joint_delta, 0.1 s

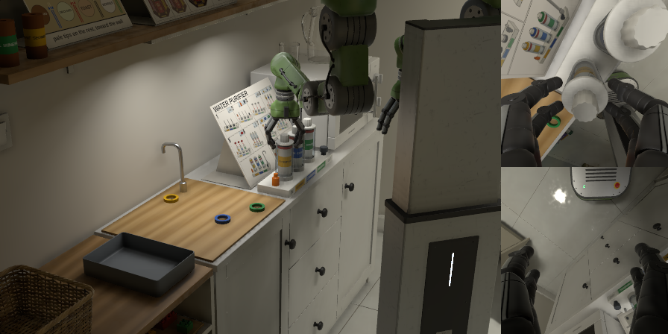R joints -13 -44 77 85 106 163 30, 366 -130 1031, 0 0 -100, 0 100 0, 126, tips 18 -74 147, 18 74 147, -18 74 147, -18 -74 147. L joints 1 -8 67 40 137 123 -147, 528 206 954, 0 0 -100, -22 -98 0, 58, tips 19 37 146, 18 -36 146, -18 -37 146, -18 37 146. Torso joints 828. Base. Camera -1525 891 1749, 89 -25 -38, -27 -96 -1

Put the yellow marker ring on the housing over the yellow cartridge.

L499498509499494510495501t500500500i500500500m500500500r500500500 B500500500
